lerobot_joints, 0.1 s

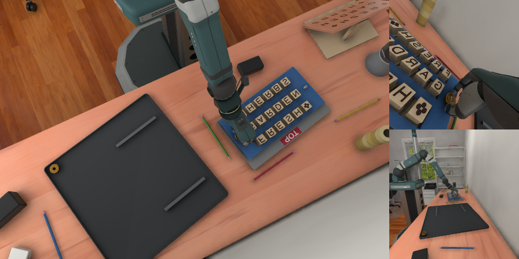R joints -97 52 97 -7 -3, -25 612 803, 3 1 -100, -16 99 0, 14, tips 12 25 124, 16 65 126, 7 44 72. Torso joints 637. Base. Camera 209 768 1849, -10 -22 -97, -90 44 0
{"j1.pos": -96.7, "j2.pos": 52.4, "j3.pos": 97.2, "j4.pos": -6.9, "j5.pos": -2.8, "grip.pos": 14, "thumb_x.pos": 12.4, "thumb_y.pos": 25.3, "thumb_z.pos": 124.3, "index_x.pos": 15.7, "index_y.pos": 64.8, "index_z.pos": 125.6, "middle_x.pos": 6.6, "middle_y.pos": 43.6, "middle_z.pos": 71.8, "t1.pos": 636.8, "forward.pos": 0.0, "left.pos": 0.0, "turn_left.pos": 0.0}

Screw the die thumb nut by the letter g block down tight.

{"j1.pos": -95.9, "j2.pos": 52.5, "j3.pos": 98.1, "j4.pos": -7.6, "j5.pos": 9.3, "grip.pos": 0, "thumb_x.pos": 17.5, "thumb_y.pos": 53.7, "thumb_z.pos": 114.7, "index_x.pos": 19.9, "index_y.pos": 38.4, "index_z.pos": 115.0, "middle_x.pos": 6.6, "middle_y.pos": 43.6, "middle_z.pos": 68.8, "t1.pos": 636.7, "forward.pos": 0.1, "left.pos": 0.0, "turn_left.pos": 0.0}
